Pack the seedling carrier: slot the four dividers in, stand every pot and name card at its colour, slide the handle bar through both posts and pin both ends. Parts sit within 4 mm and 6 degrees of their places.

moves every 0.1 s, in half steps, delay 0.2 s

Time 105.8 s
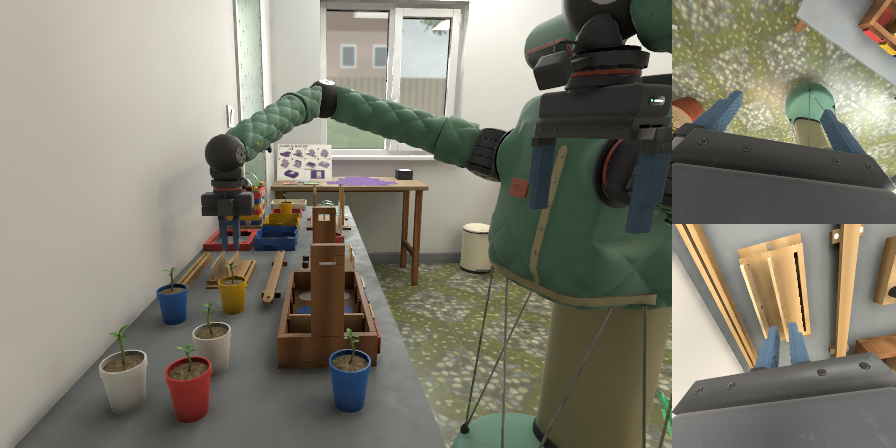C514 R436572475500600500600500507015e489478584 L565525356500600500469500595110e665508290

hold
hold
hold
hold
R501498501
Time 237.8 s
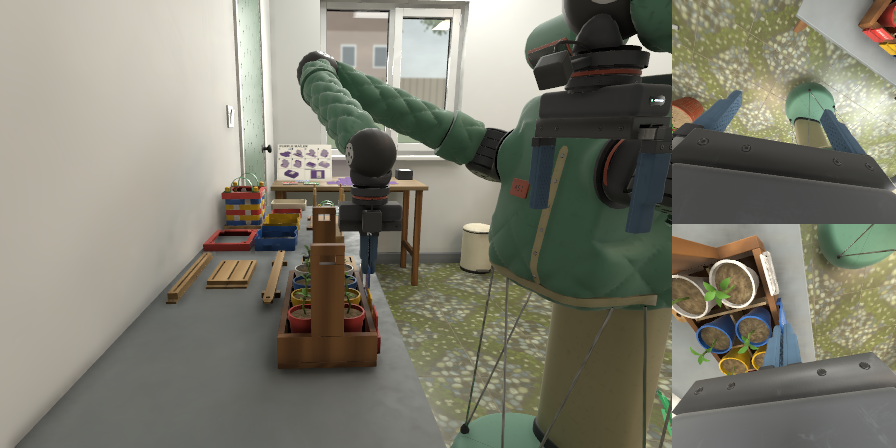C514 R514567428500600500600500505002e487464542 L565525356500600500469500595110e664508290

hold
R497498503
R493498504
hold
hold
R501500501
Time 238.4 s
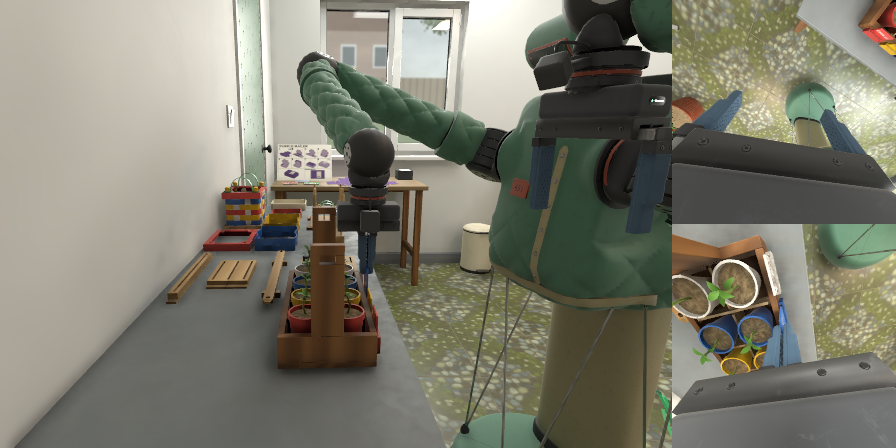C514 R512567428500600500600500505002e487465543 L565525356500600500469500595110e664508290

R501504501
R501504501
R500502503
R500502503
R501502504
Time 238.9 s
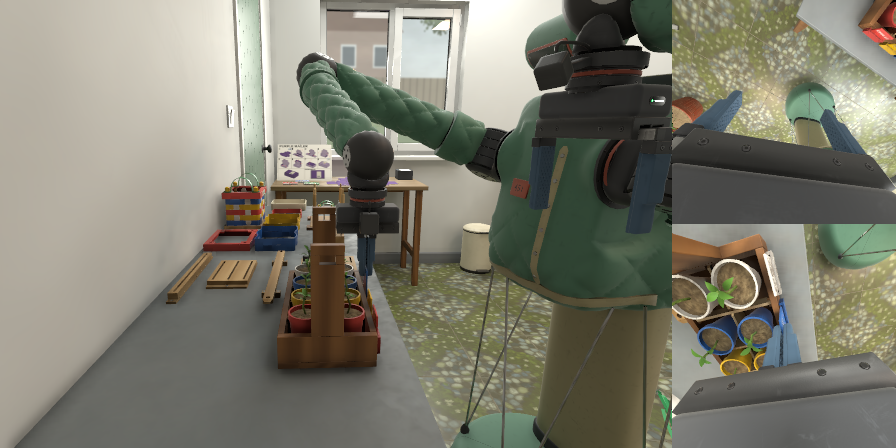C514 R512568428500600500600500505002e486465542 L565525356500600500469500595110e664508290

hold
R501498501
hold
hold
R503510503
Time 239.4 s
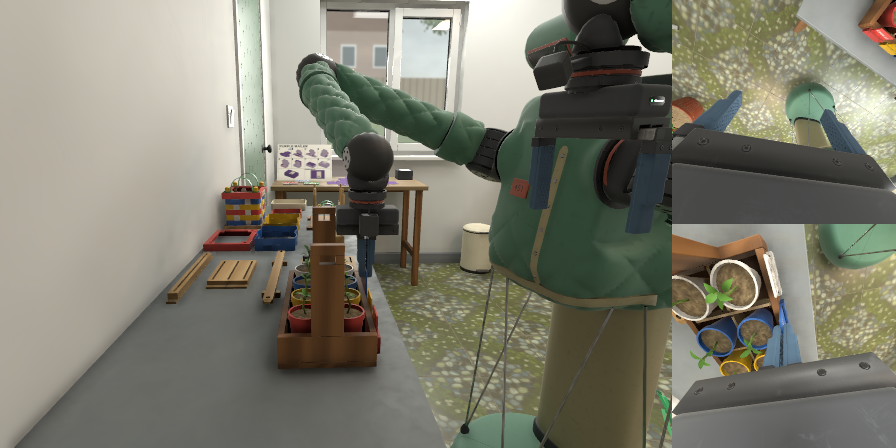C514 R512569428500600500600500505002e486466542 L565525356500600500469500595110e664508290

R503522503
R501526501
R500518503
R500510503
R503502503500500500510
